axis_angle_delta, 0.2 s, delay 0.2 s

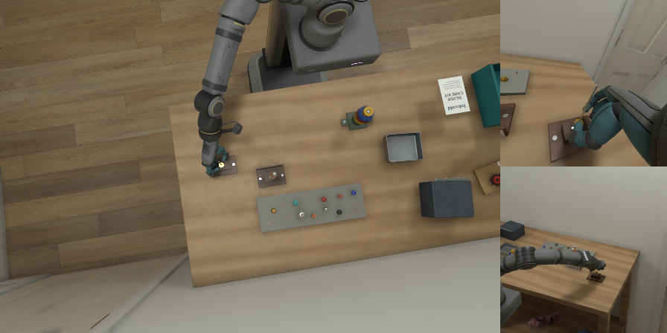R 458 -395 53, 33 31 -89, 72 -69 3, 13, tips 15 22 91, 14 57 92, 5 36 62. Base. Camera 579 -324 1011, -11 2 -99, 16 99 0

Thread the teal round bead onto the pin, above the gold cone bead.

position: 0.4 0.5 8.0; rotation: -0.33 -0.20 -0.92 0.2; gripper: 1.4; thumb: 0.0 -0.1 0.0; index: 0.0 0.1 0.0; middle: 0.0 0.0 0.0
base: 0.0 0.0 0.0
